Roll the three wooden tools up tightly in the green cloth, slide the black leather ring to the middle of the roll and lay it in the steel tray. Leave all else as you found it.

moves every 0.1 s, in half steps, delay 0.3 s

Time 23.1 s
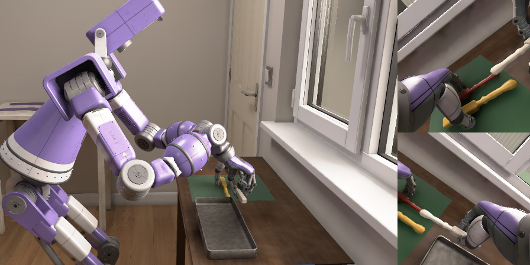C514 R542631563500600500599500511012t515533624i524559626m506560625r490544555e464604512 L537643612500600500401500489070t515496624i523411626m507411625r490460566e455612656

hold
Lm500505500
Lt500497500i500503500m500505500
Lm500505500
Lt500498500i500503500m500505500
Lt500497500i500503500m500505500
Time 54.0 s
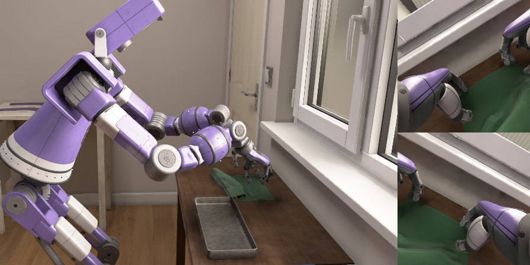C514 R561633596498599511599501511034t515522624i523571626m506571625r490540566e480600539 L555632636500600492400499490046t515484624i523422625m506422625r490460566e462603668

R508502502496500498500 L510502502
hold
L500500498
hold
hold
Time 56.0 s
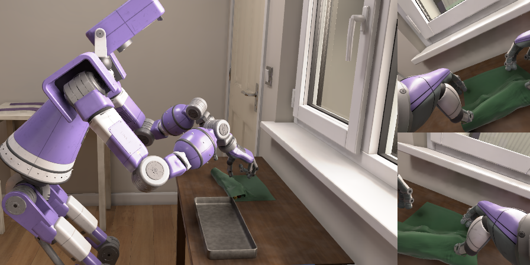C514 R545628599497596528599500511050t515515624i524579626m506579625r490540566e472607532 L532624635505599487406501465049t515485624i524421625m506421625r490460566e450611671

R492500490516500501500 L495520480512492506500
R492500486518500501500 L497526476514490506500
R494500488516500501500 L497528480512490506500
R496500494512500502500 L497530484510490504500e505502484
L498530488506492502500
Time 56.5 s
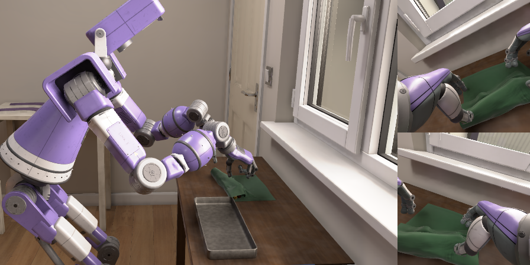C514 R544628598496594535599500511050t515515624i524579626m506579625r490540566e470608530 L531627633503600492408500462049t515485624i524421625m506421625r490460566e451611668

L498528490504494502500
L498524492502496502500
L500514496
L500506498502498500500
hold
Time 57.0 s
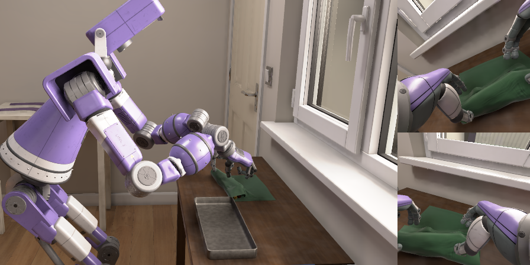C514 R543628597496591541599500511050t515515624i524579626m506579625r490540566e467609528 L531635630500600500411500455049t515485624i524421625m506421625r490460566e452612663

L500500500500500500500
Lt500497500i500503500m500503500
Lt500495500i500505500m500505500
Lt500495500i500505500m500505500
Lt500495500i500505500m500505500
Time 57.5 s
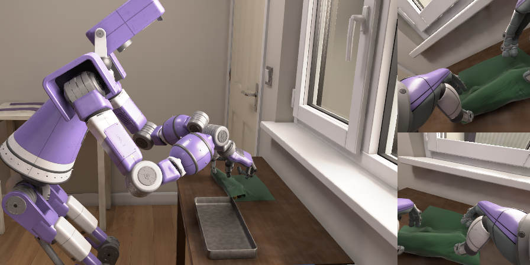C514 R543628597496591541599500511050t515515624i524579626m506579625r490540566e467609528 L531636630500600500411500454049t515485624i524421625m506421625r490460566e452612662

Lt500496500i500505500m500505500
Lt500496500i500505500m500505500
Lt500496500i500505500m500505500
Lt500496500i500505500m500505500
Lt500495500i500505500m500505500
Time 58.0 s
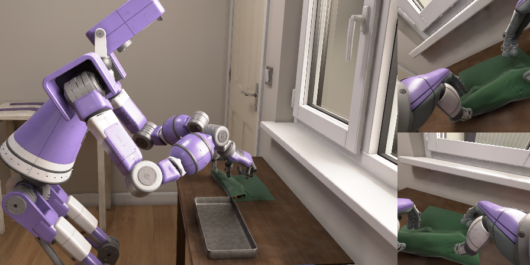C514 R543628597496591541599500511050t515515624i524579626m506579625r490540566e467609528 L531636630500600500411500454035t515479624i523429625m506429625r490460566e452612663

Lt500495500i500505500m500505500
Lt500495500i500505500m500505500
Lt500495500i500505500m500505500
Lt500495500i500505500m500506500
Lt500495500i500505500m500506500
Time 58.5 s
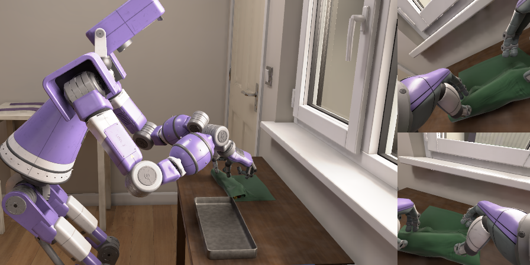C514 R543628597496591541599500511050t515515624i524579626m506579625r490540566e467609528 L531636630500600500411500454021t515472625i524436625m506436626r490460566e452612663

Lt500495500i500505500m500506500
Lt500495500i500506500m500506500
Lt500495500i500506500m500506500
Lt500495500i500506500m500506500
Lt500495500i500506499m500506500
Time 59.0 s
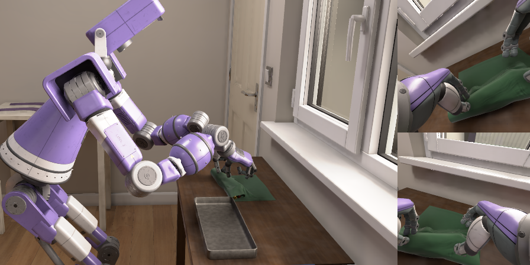C514 R543628597496591541599500511050t515515624i524579626m506579625r490540566e467609528 L531636630500600500411500454004t515464625i524445626m506446626r490460566e452612663

Lt500494500i500505499m500505499
Lt500493500i500504499
Lt500492499
Lt500494498i499503499m500503498
Lt500488496i498506498m499506497r500500498
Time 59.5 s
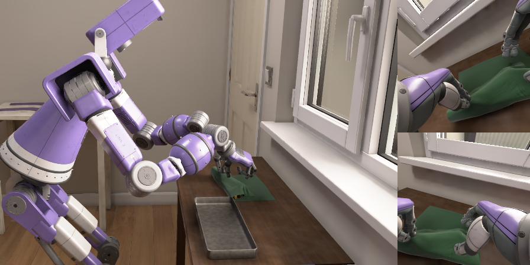C514 R543628597496591541599500511050t515515624i524579626m506579625r490540566e467609528 L531635630500600500411500454000t515460626i524451625m506452626r490460566e452612663

Lt501483494i497508497m499508496r500500497
Li497508497
Lt501488496i498505498m500505497r500500497
Lt500490497m500504498r500500497
Lt500489496
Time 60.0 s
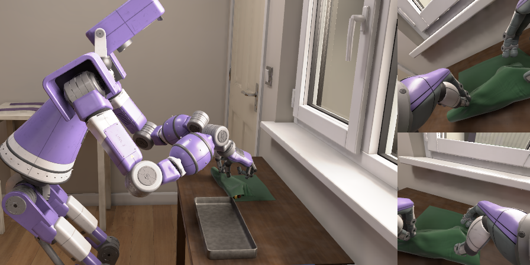C514 R543628597496591541599500511050t515515624i524579626m506579625r490540566e467609528 L531635630500600500411500454000t515457625i525452625m506453626r490460564e452612663

Lt500488496i497506498m499504498r500499497
Lt500486495m499505497
Lt500485495i497507497r500499498
Lt500484495i497508497m499506497r500499498
Lr500499498
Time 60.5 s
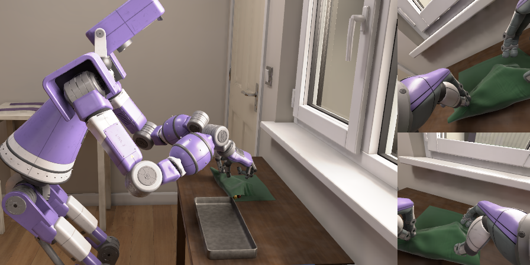C514 R543628597496591541599500511050t515515624i524579626m506579625r490540566e467609528 L531635630500600500411500454000t516457625i525452625m506454625r490459560e452612663

Lr500499498
Lt500485494r500499498
hold
hold
hold
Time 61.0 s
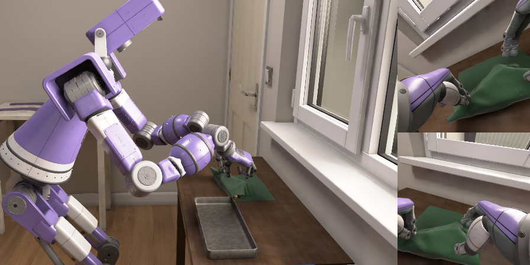C514 R543628597496591541599500511050t515515624i524579626m506579625r490540566e467609528 L531635630500600500411500454000t516456625i525451625m506454625r490457556e452612663

hold
R518506501490500498500t500507500i500494500m500495500
R538514501482500499500t500512500i500488500m500489500
R552520502476500497500t500502500i500498500m500498500
R552526502476500497500t501506499i500498499m500497499r500500499
R542530505480500497500t500501500i500496500m500498500r500499500
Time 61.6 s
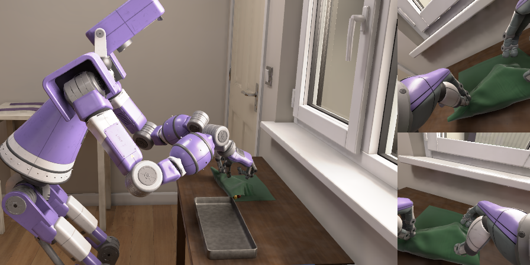C514 R544629597496592539599500511048t515516624i524578626m506579625r490540566e468609529 L530635630500600500411500454000t516456625i525451625m506454625r490457556e452612663

R526532503488500498500t500503500i500494500r500500501
R512534504494500498500t500503500m500496500r500500501
R504534502m500499500
R500532502t501509498i500495499m500496499r500500498
R498528502t500499500i500498499m501500500r500500499
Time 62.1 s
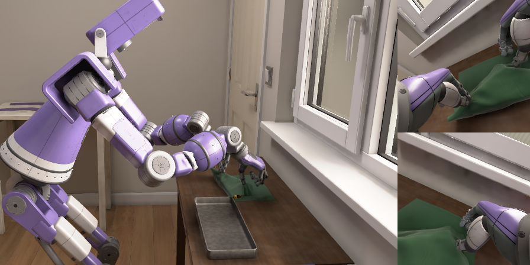C514 R556636597497598522599500511031t515524624i524569626m506571625r490540566e476604536 L531635630500600500411500454000t516456625i525451625m506454625r490457556e452612663

R498518500t500505499i500496499m500497499r500500499
R500506500t499497501i500503500m500500501r500500501
Ri500502501m500501501
Rt500502500i500499500m500499500r500500499
Rt501508498i499495499m500496498r500500497
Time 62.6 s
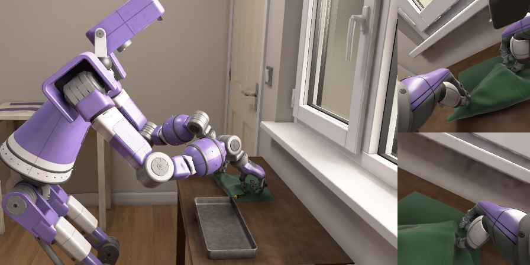C514 R556643597498598521599500511022t515529623i524564625m506567624r490540565e474606538 L531635630500600500411500454000t516456625i525451625m506454625r490457556e452612663

Ri499494499m500495498
Rt501512497i499494499m500494499r500500497
Rt501510497i500494499m500495499r500500497
Rt500509498m500495499
Rt500506499i500496499m500496499r500500497
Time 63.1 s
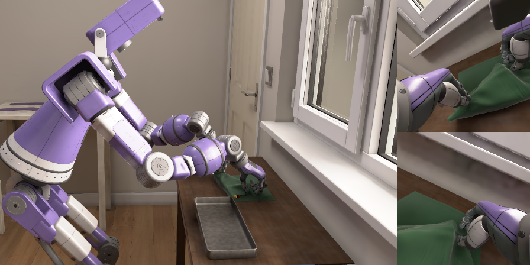C514 R556643597498598521599500511014t516534622i523562624m506565624r490540564e474606538 L531635630500600500411500454000t516456625i525451625m506454625r490457556e452612663

Ri500497499m500496499r500501497
Rt500504499i499496499
Rt500504499i499495499m499497500r500501498
Rt500505498r500501498
Ri499494499m500497500
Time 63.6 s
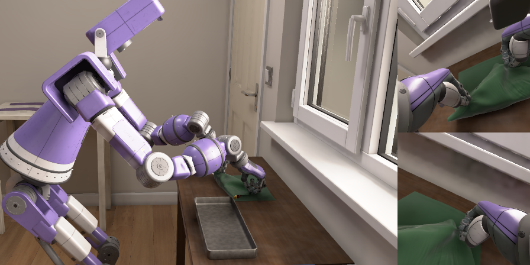C514 R556643597498598521599500511000t516544621i523557624m506557622r490541559e474606538 L531635630500600500411500454000t516456625i525451625m506454625r490457556e452612663

Rt501506498r500501499
R500498500i499494498m500497499r500501499
Rt501508498i499493498
Rm500497499
hold
R500496500t501509497i499492497m500496499
R500490500
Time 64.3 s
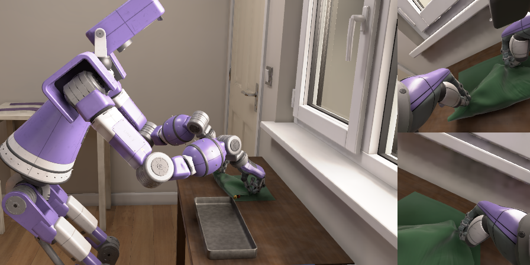C514 R556643597498598521599500511000t516544622i523556625m506555623r490543556e474606538 L531635630500600500411500454000t516456625i525451625m506454625r490457556e452612663

R500480500
R500476500i499491497m500495498e510490494
R502482500
Rt500510496
hold
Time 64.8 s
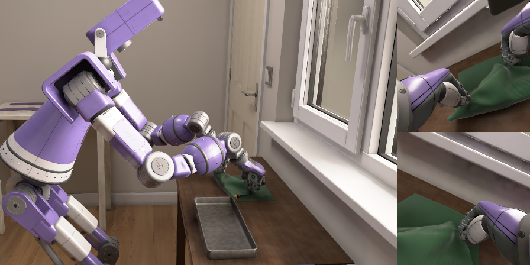C514 R556639597498598521599500511000t516544622i524555625m506554624r490543556e475605537 L531635630500600500411500454000t516456625i525451625m506454625r490457556e452612663

hold
hold
L500500500t500488496i497506498m500503498r500500501
Lt499502499i499496500m501491500r500502504
L500498500t500512500i499483501m501480501r500502508
L500496500t499516500i499480500m500480501r500500507
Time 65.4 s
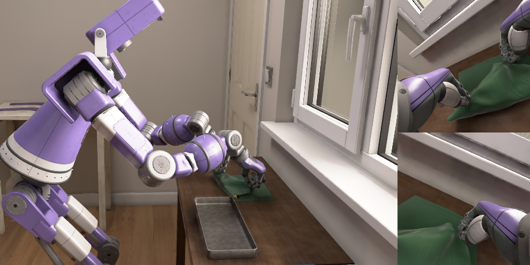C514 R556638597498598521599500511000t516544622i524555625m506554624r490543556e476604537 L531635630500600500411500454000t516456625i525451625m506454625r490457556e452612663

L500494500t499520499i500482499m500482500r500501506
L500490500
L500480500t500507500r500501502
R498498498 L502468500
R494484494502500500500 L508460502498500500500
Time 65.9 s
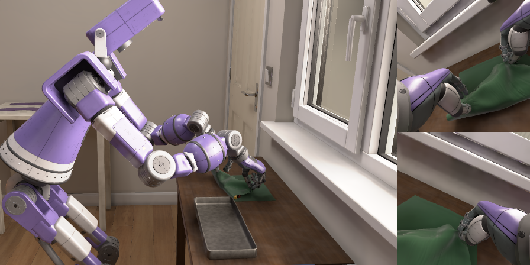C514 R556638597498598521599500511000t516544622i524555625m506554624r490543556e476604537 L530634630500600500411500454030t515475624i524430626m507431625r490459565e452612663

R490468486506500502500 L516456505496500498500
R483456479510500502500 L530460513494502496500
R475454475512500502500 L541470517492502496500
R465456473512500502500 L539478515492502496500
R459460473514500504500 L530484511492502496500
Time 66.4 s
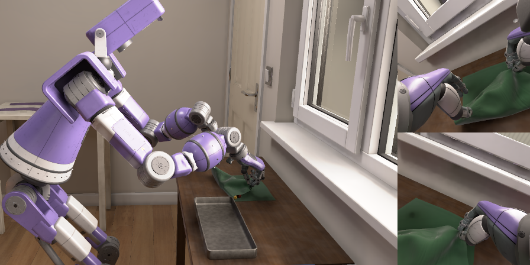C514 R554633595497597525599500511000t516544622i524555625m506554624r490543556e475604533 L534624631502600497411500454033t515477625i524429626m507429625r490459566e457609662

R451468474514500504500 L516490507
R445476476514500502500
R441486476514500502500 L500500500
R441494478514498504500
R439502480514498504500
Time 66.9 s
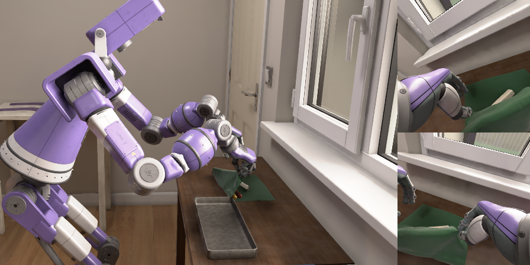C514 R542623589497593536599499511000t516544622i524555625m506554624r490543556e467607522 L541621633503600492410499456033t515477625i524429626m507429625r490459566e460606663

R441508482514500504500
R449512486512500502500e451508464 L500500500
R460512487510500502500
R478508493
R494502498
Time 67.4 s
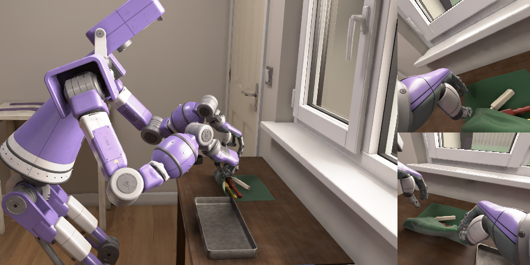C514 R528623585495588547599500511000t516544622i524555625m506554624r490543556e456610514 L541621633503600492410500456033t515477625i524429626m507429625r490459566e460606663

hold
hold
hold
hold
hold
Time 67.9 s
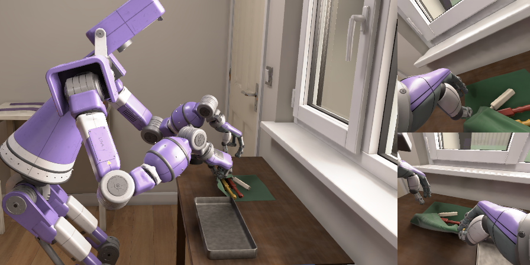C514 R524624584495587550599500511000t516544622i524555625m506554624r490543556e450611510 L541621633503600492410500455033t515477625i524429626m507429625r490459566e460606663

hold
hold
hold
hold
hold
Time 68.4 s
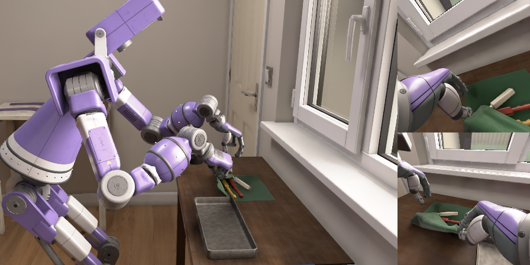C514 R524624584494587550599500511000t516544622i524555625m506554624r490543556e450611510 L541621633503600492410500455033t515477625i524429626m507429625r490459566e460606663

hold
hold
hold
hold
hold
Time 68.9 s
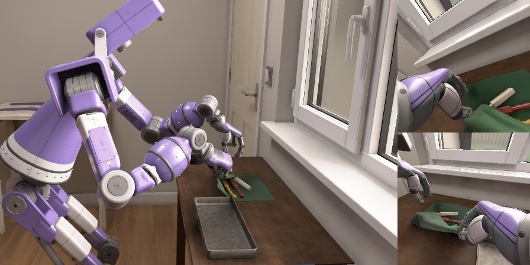C514 R524624584494587550599500511000t516544622i524555625m506554624r490543556e450611510 L541621633503600492410500455033t515477625i524429626m507429625r490459566e460606663

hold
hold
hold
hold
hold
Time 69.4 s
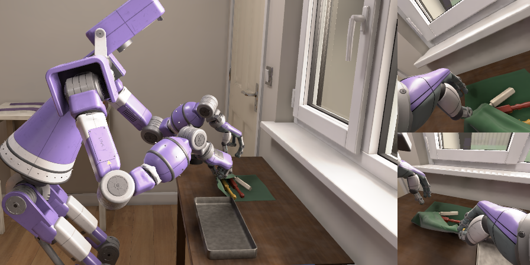C514 R524624584494587550599500511000t516544622i524555625m506554624r490543556e450611510 L541621633503600492410500455033t515477625i524429626m507429625r490459566e460606663

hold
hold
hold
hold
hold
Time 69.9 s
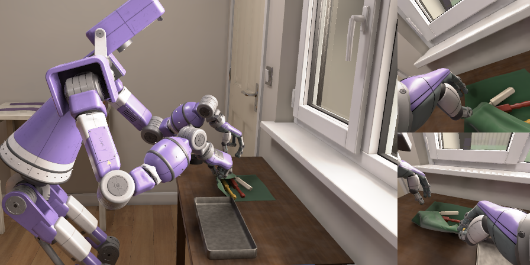C514 R524624584494587550599500511000t516544622i524555625m506554624r490543556e450611510 L541621633503600492410500455033t515477625i524429626m507429625r490459566e460606663

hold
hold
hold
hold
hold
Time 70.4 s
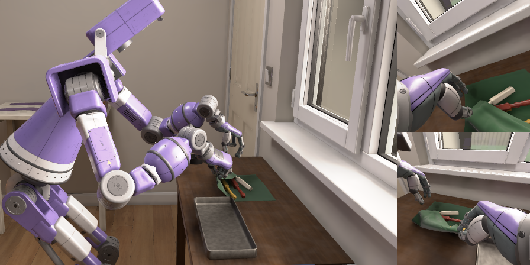C514 R524624584494587550599500511000t516544622i524555625m506554624r490543556e450611510 L541621633503600492410500455033t515477625i524429626m507429625r490459566e460606663

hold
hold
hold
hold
R488514498498500500500
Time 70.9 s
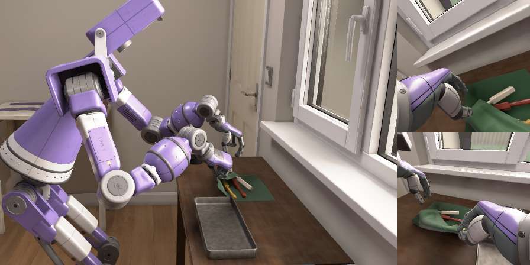C514 R524624584494587550599500511000t516544622i524555625m506554624r490543556e450611510 L541621633503600492410500455033t515477625i524429626m507429625r490459566e460606663

R478528495496500500500 L500502498500500498500
R470538493494500498500 L504506486502498494500
R470542493494500498500 L505510470506494490500e502502488
R470550495494500500500 L508518454510492486500e508496490
R476552495494500500500 L512520446511490482500e507498482
R484546497 L512524444511490480500e505506466
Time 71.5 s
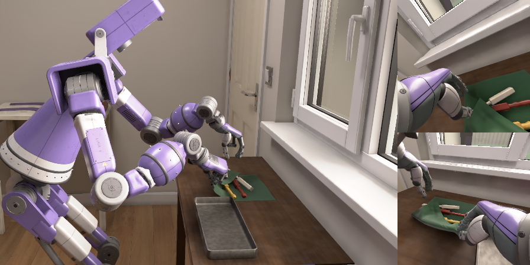C514 R520630583495588547599500511000t516544622i524555625m506554624r490543556e446612509 L541622631506600493411502455033t515477625i524429626m507429625r490459566e459607662

R490538498 L512522440509490480500e502510456
R494522500 L512524442511490480500e502508452
R498508500 L512524442511490480500
L508520454509494484500
L507516464506496488500
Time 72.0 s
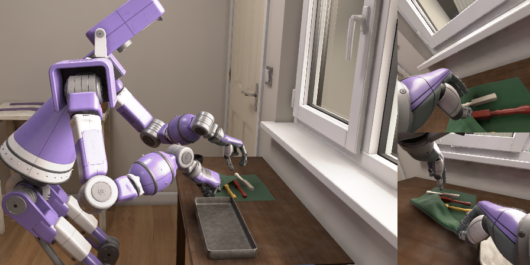C514 R515642582495590544599500511000t516544622i524555625m506554624r490543556e438614508 L545628616525597505418524447033t515477625i524429626m507429625r490459566e461608652

L503508482504496492500
R500500500
L500500500500500500500
hold
R500500500498500500500 L500498502498502502500t500498500i500502500m499502501
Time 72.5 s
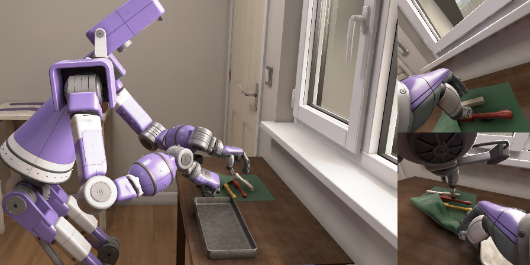C514 R515642582495590544599500511000t516544622i524555625m506554624r490543556e438614508 L547631608534593512424535445033t515477625i524429626m507429625r490459566e461608645

R498500500496500498500t500504498i498497498m500500499r500499502 L501496516496508506500
R496500502492500498500t499492501i499506500m500508501r500498506 L501492532494516512500m500501500
R492500502490500498500t499483502i499512500m500513501r500499507 L502488546493522516500
R494500502490500498500t499481503i500513501m500514502r500500507 L502486552491526518500
R494500502492500500500t499488501m500508501r500499505 L502484558489528522500e499484572
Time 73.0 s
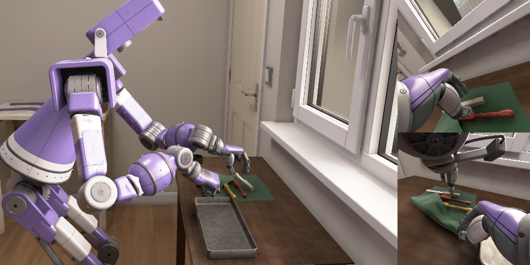C514 R514642581496591542599500511000t516544622i524555625m506554624r490542557e438614508 L547630610531595509420531448030t515476625i524431626m506431626r490459566e461608647

R494500502492500500500i500503500 L502486564491528524500e502476570
R494500502490500498500t500499500 L502488572493526524500
R492500502490500498500 L501492582493524526500
R494500502490500498500 L501496592495518530500
R492500500490500498500 L501498600499514530500
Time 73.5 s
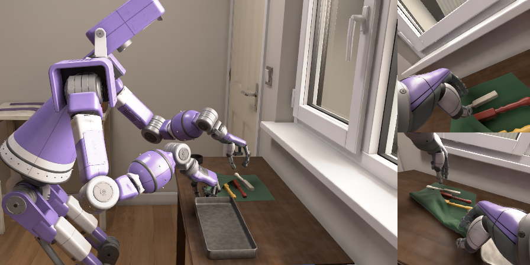C514 R513642582496594533599500511027t515526624i523568625m506568625r490540566e439615510 L547627627511599495405509469030t515476625i524431626m507430625r490459566e461604666

R480502499 L502502604501512530500
R466502497496500500500 L500504606501512532500
R456500496496500500500 L499502600499512530500
R454492496494500500500 L501502590501512528500
R468468503 L500502570501508520500
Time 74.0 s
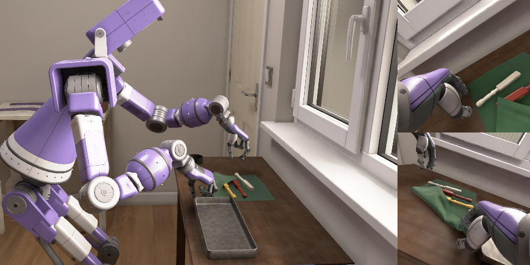C514 R508643582497596527599500511027t515526624i523568625m506568625r490540566e437616510 L546627652483598494403482483030t515476625i524431626m507430625r490459566e463595678

R490442512496498500500 L500502550500506514500
R525436529494494498500 L501502526
R554446544488492498500
R576466555484488499500 L500500500502500500500
R584482559482486497500
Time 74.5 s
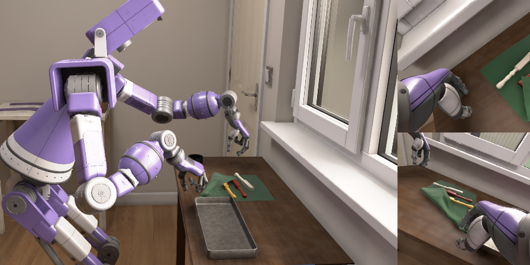C514 R504633584498597523599499512027t515526624i523568625m506568625r490540566e440616512 L546627669466594496407466490030t515476625i524431626m507430625r490459566e467587681

R588490563482486495500e591474571
R588494563482486495500e585466571
R584500561484488497500
R582506561488492496500
R576514557494496496500
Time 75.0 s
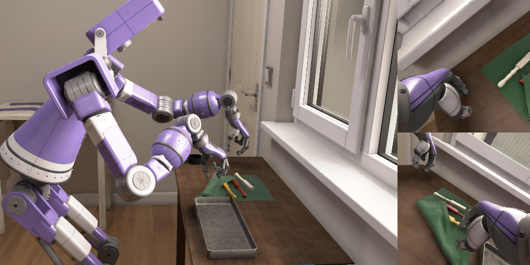C514 R525628598499600506597500524027t515526624i523568625m506568625r490540566e465611531 L546627669466594496407466489030t515476625i524431626m507430625r490459566e467587681

R574520555
R568524552
R566524552
R553520542
R539516531
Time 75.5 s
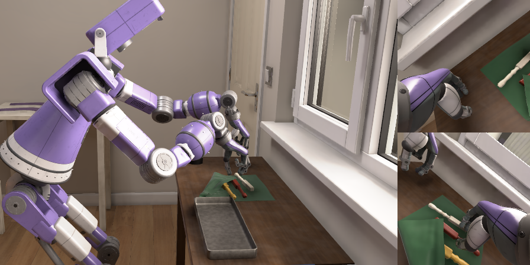C514 R544631611499600500596501528027t515526624i523568625m506568625r490540566e476605546 L546627669466594496407466489030t515476625i524431626m507430625r490459566e467587681

R521510515 L500500500
hold
hold
hold
R500512498
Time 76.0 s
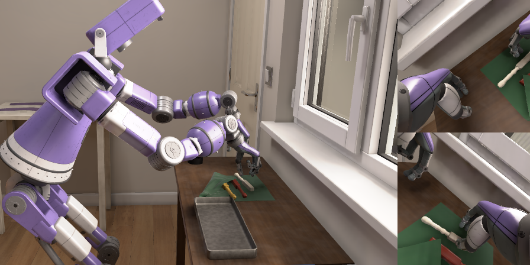C514 R554634620500600500596500528027t515526624i523568625m506568625r490540566e481599558 L546627669466594496407466489030t515476625i524431626m507430625r490459566e467587681

R500522498
R500530498
R500528500
R500526500
R500522500
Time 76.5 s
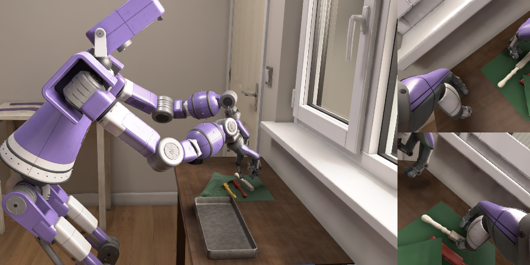C514 R554638619500600500596500528027t515526624i523568625m506568625r490540566e480600558 L546627669466594496407466489030t515476625i524431626m507430625r490459566e467587681

R500514500
hold
hold
hold
Rt500505500i500496500m500495500 Lt500505500i500495500m500496500
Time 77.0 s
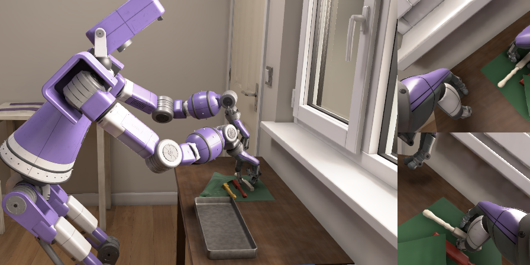C514 R554643619500600500596500528027t515526624i523568625m506568625r490540566e479601558 L546627669466594496407466489030t515476625i524431626m507430625r490459566e467587681

Lt500510500i500490500m500490500
Rt500505500i500496500m500495500 Lt500515500i500485500m500485500
Rt500504500i500496500m500495500 Lt500518500i499483500m500483500
Rt500504500i500496500m500495500 Lt500517500i499484500m500484500
Rt500504500i500496500m500495500 Lt500511499
Rt500501500i500499500m500499500
Rt500506498i500498499m500497498
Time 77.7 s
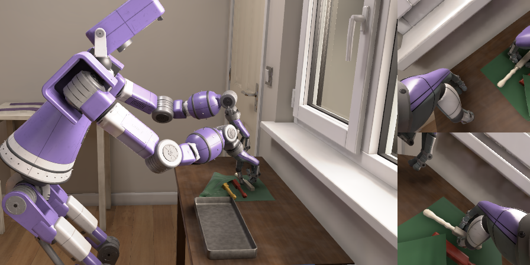C514 R554643619500600500596500528017t515531624i523563625m506563625r490540566e479601558 L546627669466594496407466489058t515490625i524416626m507416625r490459566e467587681

Rt501512496i499496498m499495497r500500497
Rt501515495i499494498m499493497
Rr500500497
Ri499493498m500493497r500500497
hold
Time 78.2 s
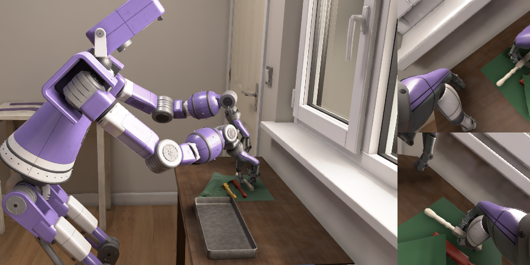C514 R554643619500600500596500528013t515532624i524561625m507560625r490540565e479601558 L546627669466594496407466489079t515500624i523406626m507406625r490459566e467587681

Rr500500497
R500490500 L500502490
R500472500r500501497 L497502474500500496500
R500454490e514488486 L492504448502500490500
R497446470500502500500 L487506426501500484500e480532495
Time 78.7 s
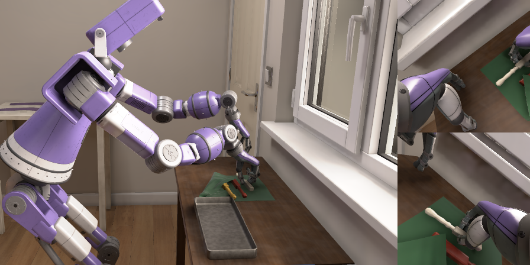C514 R554643619500600500596500528012t515533624i523561625m506560625r490540560e479601558 L546627669466594496407466489080t515501624i523406626m507406625r490459566e467588681

R494456442500504500500r500501498 L483508409501500482500e480536489
R489478416500506502500 L483510403503500480500e483536481
R488492398500508502500 L482510397503500480500
R488496394500508500500r500502499 L482510399501500480500
R486496394500508500500 L482510399501500480500
